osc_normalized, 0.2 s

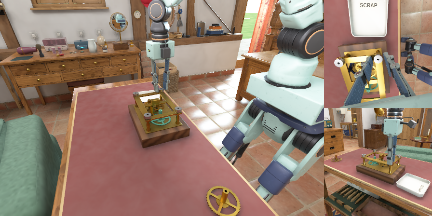R 447 -235 136, 0 0 -100, -99 -15 0, 34. Base. Camera 673 398 428, -29 -81 -52, -94 35 -1

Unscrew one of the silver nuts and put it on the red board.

[0.002, -0.002, -0.004, 0.010, 0.010, -0.721, 0.51, 0.000, 0.000, 0.000]
